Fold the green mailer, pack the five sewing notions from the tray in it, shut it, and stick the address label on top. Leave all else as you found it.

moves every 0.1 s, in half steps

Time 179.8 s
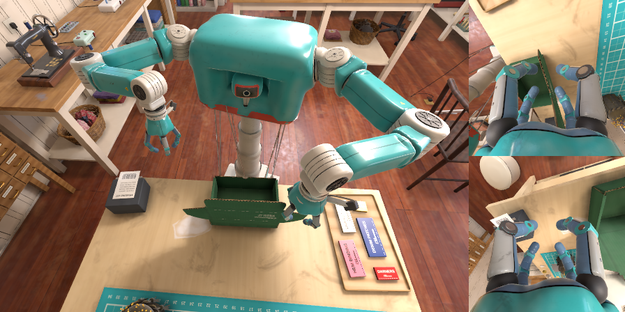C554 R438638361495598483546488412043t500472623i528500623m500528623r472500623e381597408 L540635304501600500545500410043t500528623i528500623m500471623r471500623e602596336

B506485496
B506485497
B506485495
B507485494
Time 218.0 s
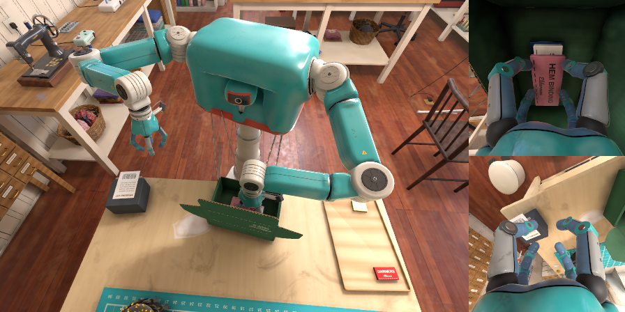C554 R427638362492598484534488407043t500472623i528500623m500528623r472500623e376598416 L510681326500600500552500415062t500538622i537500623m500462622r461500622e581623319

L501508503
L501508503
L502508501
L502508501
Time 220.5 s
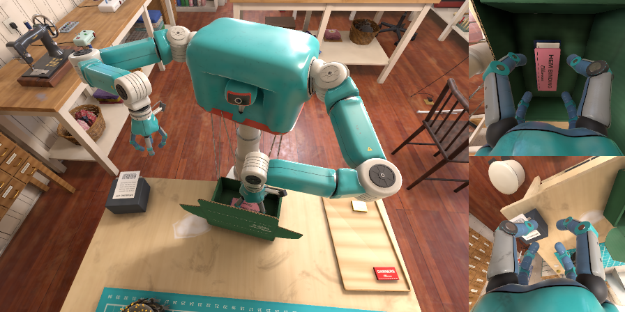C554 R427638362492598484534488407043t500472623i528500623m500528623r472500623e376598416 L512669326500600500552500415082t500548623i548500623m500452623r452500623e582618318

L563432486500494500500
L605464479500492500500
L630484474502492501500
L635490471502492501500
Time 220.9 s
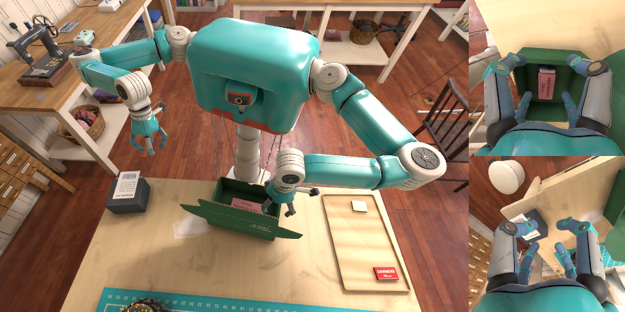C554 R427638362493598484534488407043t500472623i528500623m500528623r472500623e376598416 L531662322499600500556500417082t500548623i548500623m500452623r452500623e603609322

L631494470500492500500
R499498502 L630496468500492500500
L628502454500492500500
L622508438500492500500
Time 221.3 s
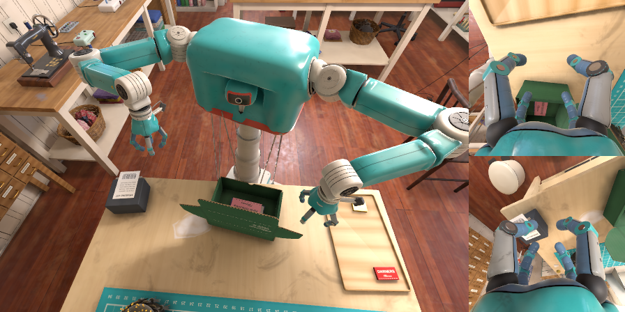C554 R427638362492598484534488407043t500472623i528500623m500528623r472500623e376598416 L563662312500600500561500421082t500548623i548500623m500452623r452500623e626597338

L611514426500492500500
L606518418500492500500
L605522414498492499500
L605522414498492499500
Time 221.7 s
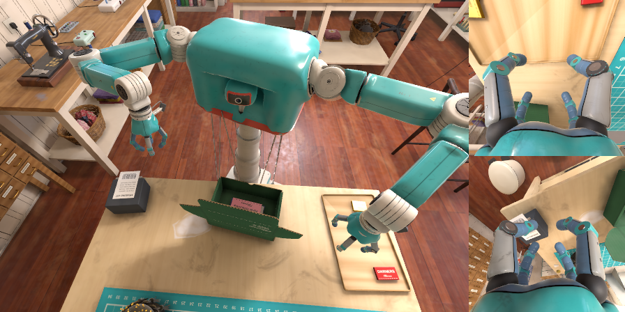C554 R427638362492598484534488407043t500472623i528500623m500528623r472500623e376598416 L586667294500600500566500425082t500548623i548500623m500452623r452500623e632593346

L601524421498494499500e497510495
L594528427498494499500e492516487
L582534440499494497500
L569542455
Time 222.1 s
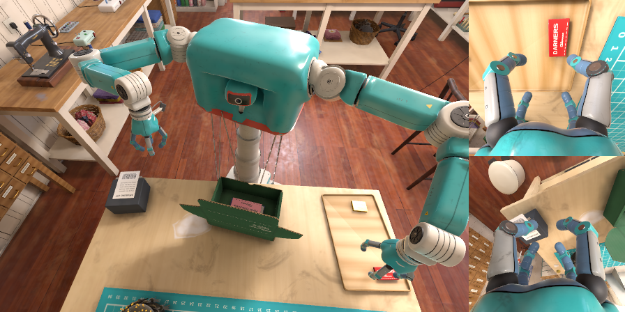C554 R427638362492598484534488407043t500472623i528500623m500528623r472500623e376598416 L605674280500600500569500428082t500548623i548500623m500452623r452500623e631597344

L561550467498496499500
L555550473498496499500
L536532484
L514512496
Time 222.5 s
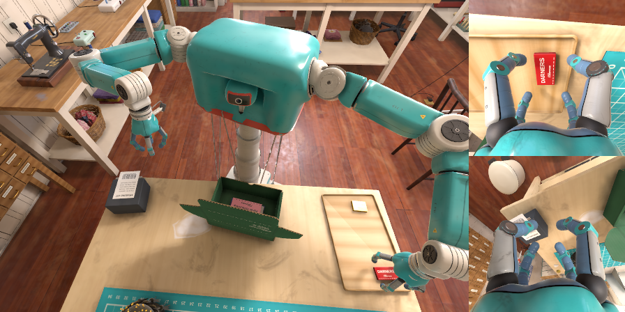C554 R427638362492598484534488407043t500472623i528500623m500528623r472500623e376598416 L615683275500600500571500429082t500548623i548500623m500452623r452500623e629604341

hold
hold
L502506507500498500500t500498500i498500500m500502500r502500500
L505516512500496500500t500494499i492500499m500508499r508500499
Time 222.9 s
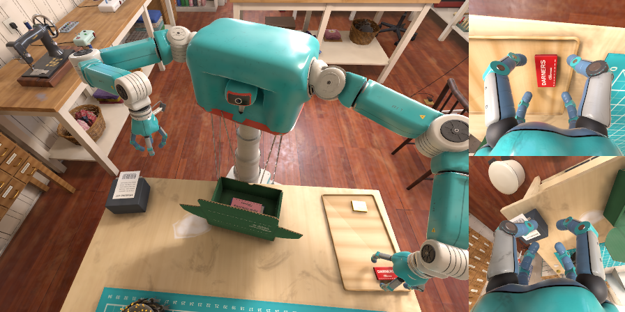C554 R427638362492598484534488407043t500472623i528500623m500528623r472500623e376598416 L615685276500600500571500430080t500547623i547500623m500453623r453500623e629604341

L505518510500496500500t500499500i498500500m500502500r502500500
L503514505
L499512502
L500510500
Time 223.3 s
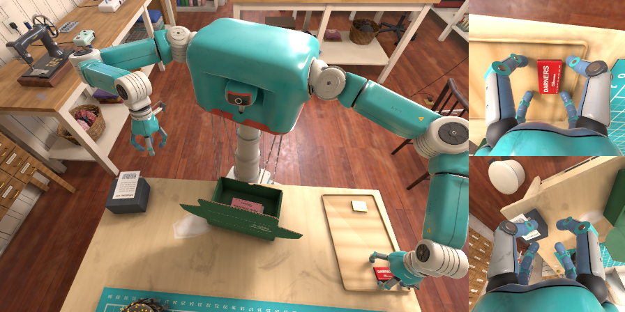C554 R427638362492598484534488407043t500472623i528500623m500528623r472500623e376598416 L615689277500600500572500431077t500546623i545500623m500455623r455500623e629606341

L502506501
L501500503
hold
Li501500500r499500500
Lt500496500i496500500m500504500r504500500
Lt500495500i495500500m500505500r505500500
Lt500495500
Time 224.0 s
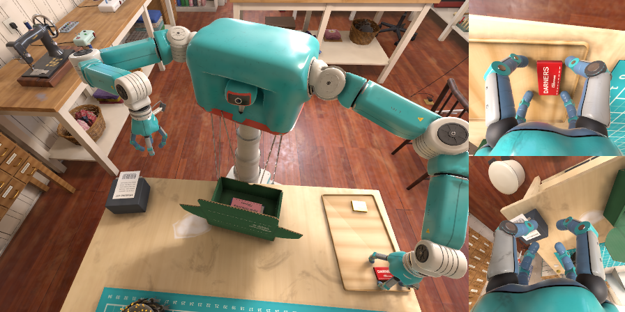C554 R427638362492598484534488407043t500472623i528500623m500528623r472500623e376598416 L615689277500600500572500431075t500544623i545500623m500455623r455500623e629606341

Lt500495500i495500500m500505500r505500500
Lt500495500i495500500m500505500r505500500
Lt500495500i495500500m500505500r505500500
Lt500495500i495500500m500505500r505500500
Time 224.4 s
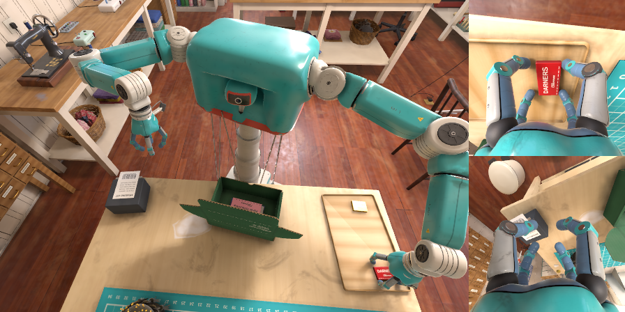C554 R427638362492598484534488407043t500472623i528500623m500528623r472500623e376598416 L615689277500600500572500431063t500538623i540500623m500461623r461500623e629606341

Lt500495500i495500500m500505500r505500500
Lt500495500i495500500m500506500r505500500
Lt500495500i495500500r505500500
Lt500495500i495500500m500506500r505500500
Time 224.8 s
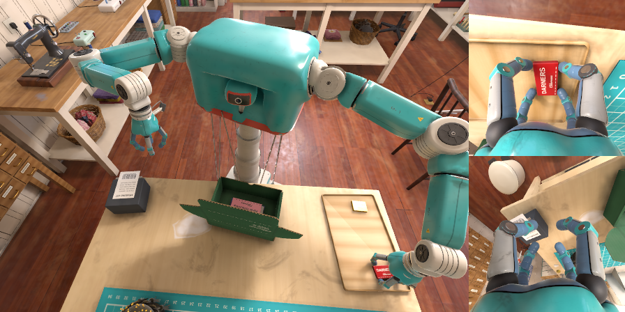C554 R427638362492598484534488407043t500472623i528500623m500528623r472500623e376598416 L615689277500600500572500431053t500532623i537500623m500465624r465500623e629606341

Lt500497500i498500500m500506500r505500500
Lt500500499i501500500m500501500r502500500
Lt500494498i492500498m500509498r508500498
Lt500488496i484500496m500516495r515500495
Lt500484495i477500493m500522492r521500492
Lt500486495i479500493r519500493
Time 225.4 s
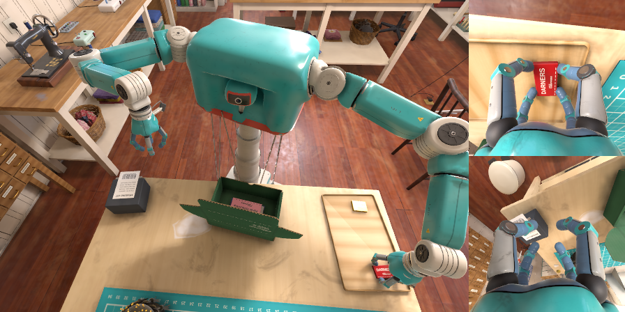C554 R427638362492598484534488407043t500472623i528500623m500528623r472500623e376598416 L615689277500600500572500431047t500529623i534500623m500468623r470500623e629606341

hold
Li480500494
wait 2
L499470502
L492442506
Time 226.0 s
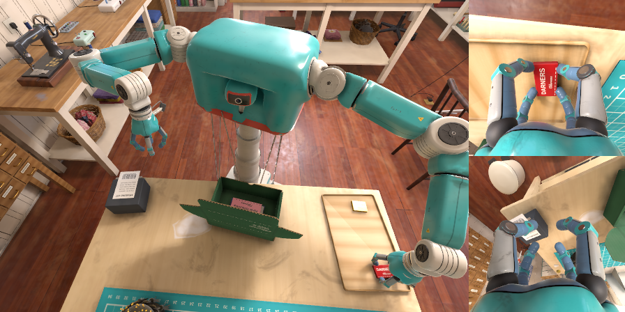C554 R427638362492598484534488407043t500472623i528500623m500528623r472500623e376598416 L615687277500600500572500431047t500529623i534500623m500468623r470500622e629605342

L466432527500504500500
L438438552500506500500
L416446566499508502500
L406454573501508503500
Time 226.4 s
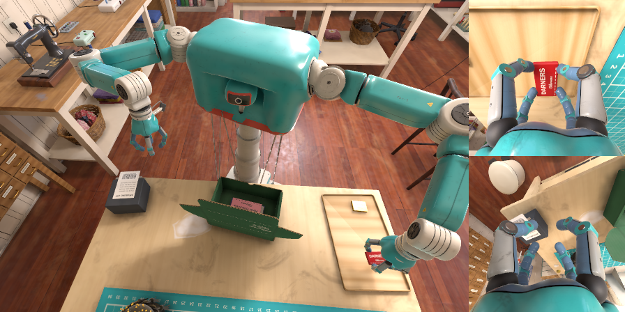C554 R427638362492598484534488407043t500472623i528500623m500528623r472500623e376598416 L606676284500600499570499428047t500529623i533500623m500468623r470500622e633595346

L402458576502508501500
L403458574502510501500
L402458576502510501500
L403460574502510501500
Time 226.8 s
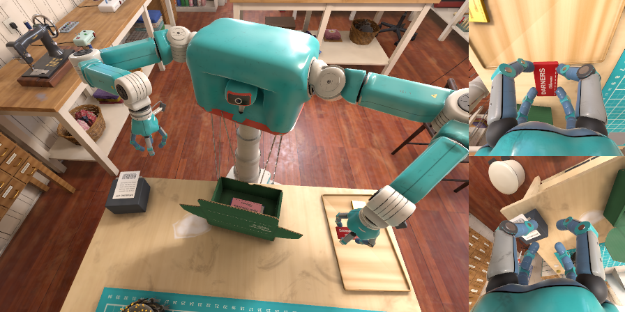C554 R427638362492598484534488407043t500472623i528500623m500528623r472500623e376598416 L585667300500600500565500424047t500529623i533500623m500468623r470500622e633591347

L400464571502510501500
L396470564500508500500
L391478552500508500500
L389488540502506501500e434550429
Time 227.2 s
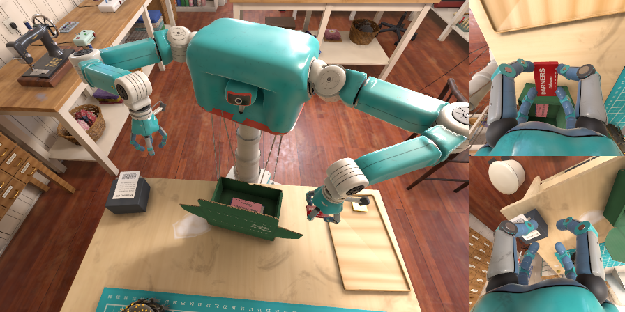C554 R427638362492598484534488407043t500472623i528500623m500528623r472500623e376598416 L559661315500600499559499419047t500529623i533500623m500468623r470500622e626597339

L387494533502506501500e418548428
L386496529500506500500
L386498529500506500500
L386498529500504500500m501520493
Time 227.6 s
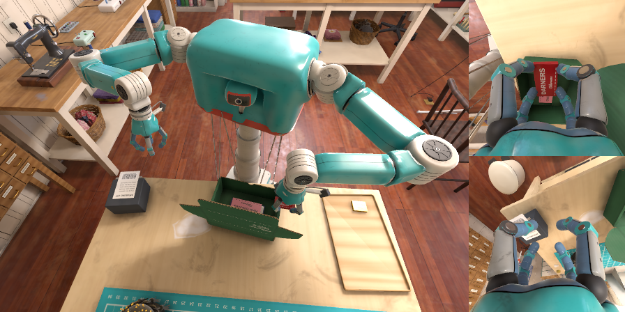C554 R427638362492598484534488407043t500472623i528500623m500528623r472500623e376598416 L534661321500600500556500417047t500529623i533500623m500468623r470500622e606607324

L386498529500504500500m501520493
L387500527498506499500m501520493
L391506526m501520493
L402516526499504502500m501520493
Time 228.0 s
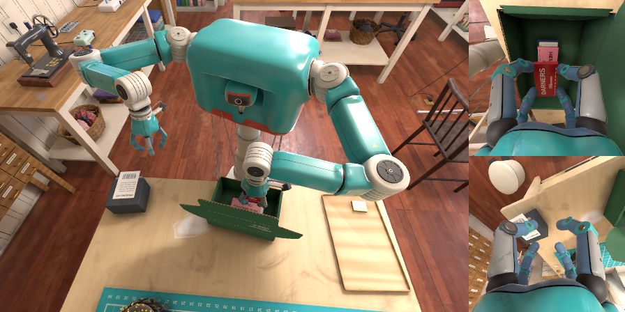C554 R426638362492598484534488407043t500472623i528500623m500528623r472500623e376598416 L509662327500600500553500415047t500528623i533500623m500468623r470500622e580614316

L431536518m502520493
L461556511m502520493
L481566507m502520493
L490564505m502520493
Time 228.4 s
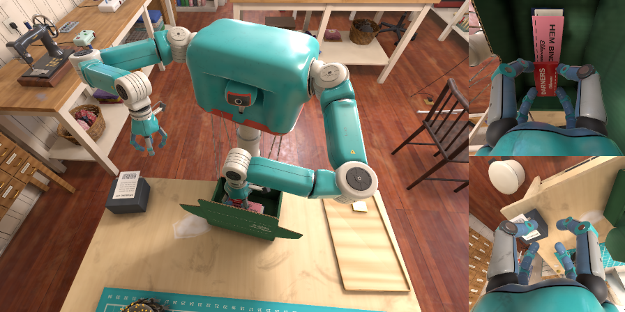C554 R427638362492598484534488407043t500472623i528500623m500528623r472500623e376598416 L499673329500600500552500415047t500528623i533500623m500468623r470500622e569621317

L495538503m502520493
Lm502520493
Lm502520493
L501496503m502520493
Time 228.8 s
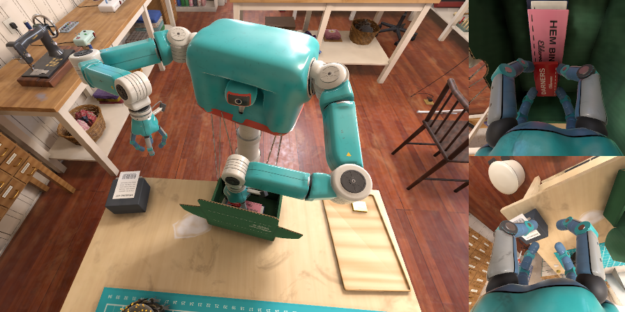C554 R427638362492598484534488407043t500472623i528500623m500528623r472500623e376598416 L498679329500600500552500415047t500528623i533500623m500468623r470500622e569624318

Lm502520493
Lm502520493
L502498501m502520493
L502504501m502520493
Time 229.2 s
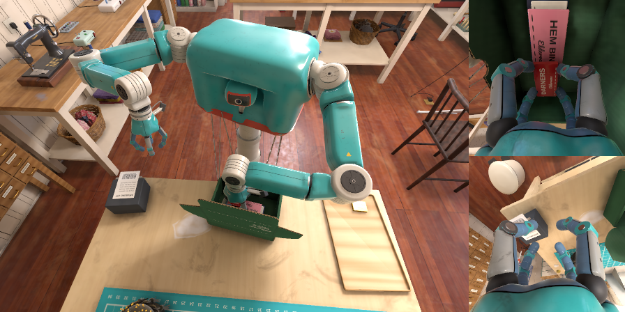C554 R427638362492598484534488407043t500472623i528500623m500528623r472500623e376598416 L498679330499600500552500415047t500528623i533500623m500468623r470500622e569624318

L502508501m502520493
L499508502m502520493r517500494
L499506502i480500493m502520493
L501506503m502520493
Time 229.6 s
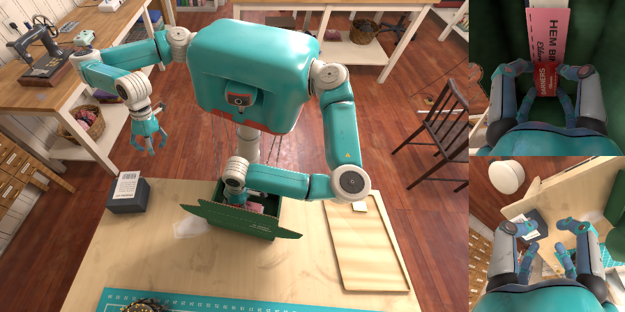C554 R427638362492598484534488407043t500472623i528500623m500528623r472500623e376598416 L498681329500600500552500415047t500529623i533500623m500468623r470500622e569625318

L501508503m502520493
L501508503m502520493
L500506500m502520493
L502498501m502520493
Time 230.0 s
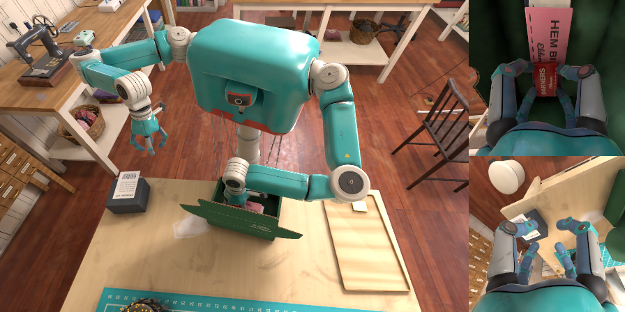C554 R427638362492598484534488407043t500472623i528500623m500528623r472500623e376598416 L498683330499600500552500415047t500528623i533500622m500468623r470500622e569626319

Lm502520493
L500498500m503520493
Lm503520493
Lm503520493
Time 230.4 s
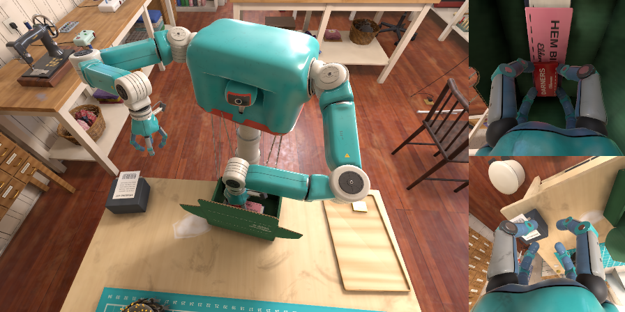C554 R427638362492598484534488407043t500472623i528500623m500528623r472500623e376598416 L498683330500600500552500415047t500528623i533500623m500468623r470500622e569626319

Lm503520493
Lt500491497i487500496m502513496r512500496
Lt500498499i497500499m500503499r503500499
Lt500501500i501500500m500499500r499500500
Lt500502500i502500500m500498500r498500500
Lt500503500i503500500m500497500r497500500
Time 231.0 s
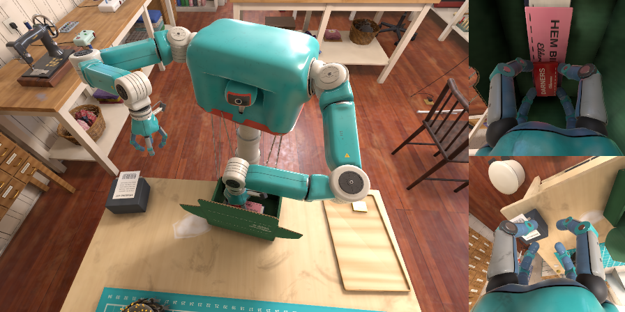C554 R427638362492598484534488407043t500472623i528500623m500528623r472500623e376598416 L498683330500600500552500415051t500530623i536500623m500466623r468500622e569626319

Lt500507500i505500500m500495500r494500500
Lt500510500i507500500m500494500r492500500
Lt500510500i507500500m500494500r491500500
Lt500508500i503500500m500498500r496500500
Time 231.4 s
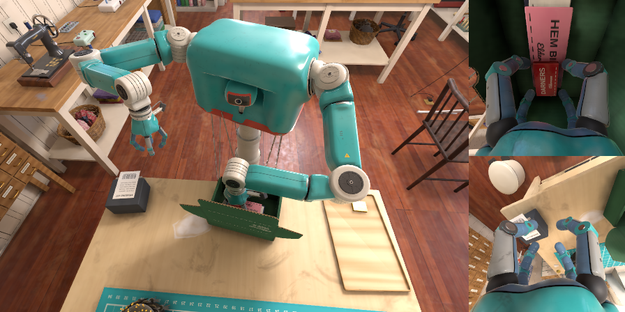C554 R427638362492598484534488407043t500472623i528500623m500528623r472500623e376598416 L498683329500600500552500415067t500540623i542500623m500460623r460500622e569626319

Lt500505501i498500501r499500501
Lt500499501
Lt500497500
L501484503
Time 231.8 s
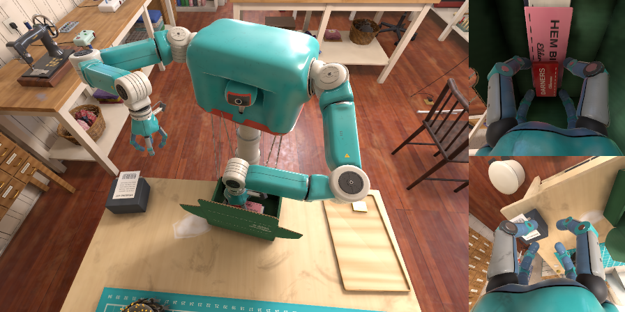C554 R427638362492598484534488407043t500472623i528500623m500528623r472500623e376598416 L498683330500600500552500415067t500541623i540500623m500460623r460500623e569626319

L501450503t500498500
L504418499
L518408497501502498500
L542416492501506498500
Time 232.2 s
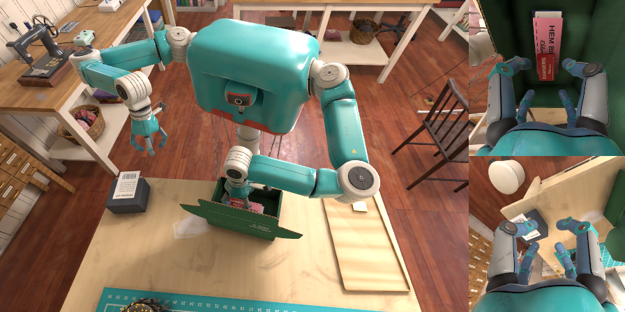C554 R426638362493598484534488407043t500472623i528500623m500528623r472500623e376598416 L500667329500600500551500414066t500539623i539500624m500460623r460500623e570619317

L583446482500512500500
L617476474500516500500
L632492473502518501500
L631494470502518501500
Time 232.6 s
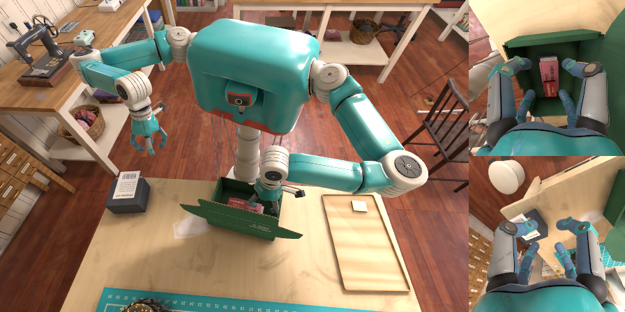C554 R427638362493598484534488407043t500472623i528500623m500528623r472500623e376598416 L526662323500600500540500409066t500539623i539500624m500460623r460500623e593612319

L631492470500518500500
L631492472500518500500
L633496477500520500500
L633502485500520500500
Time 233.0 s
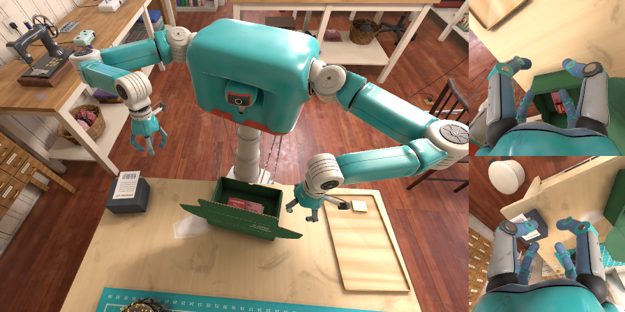C554 R427638362493598484534488407043t500472623i528500623m500528623r472500623e376598416 L554662318500600500527500404066t500539623i539500624m500460623r460500623e621602333

L632510506500522500500
L631516525500524500500
L628522539499526502500
L623526541497526501500
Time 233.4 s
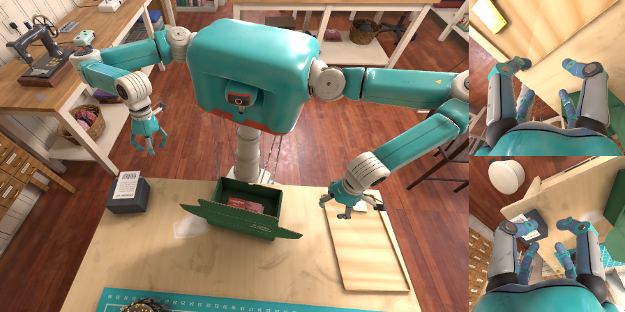C554 R427638362492598484534488407043t500472623i528500623m500528623r472500623e376598416 L582666323500600500508500400066t500539623i539500624m500460623r460500623e636583355

L618530539498524499500
L607534532500522500500
R500498500 L592540521500518500500
L576548511498514499500
